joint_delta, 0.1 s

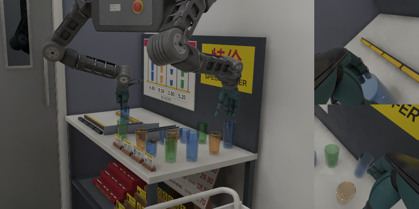R joints -58 2 17 138 32 -55 -10, 195 -284 190, -13 20 -97, 99 -2 -14, 96, tips 15 -12 123, 21 106 124, 4 106 125, -13 107 122. L joints -21 46 -31 117 -14 -77 102, 313 326 110, 1 -1 -100, -66 -75 0, 45, tips 15 -13 125, 24 -74 125, 6 -72 125, -10 -40 63. Torso joints 642. Base. Camera -1128 -829 519, 82 54 -20, 55 -83 1

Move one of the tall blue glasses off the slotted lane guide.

L492513513532513480493485t501482497i499511498m500510497r500500497 B500500500
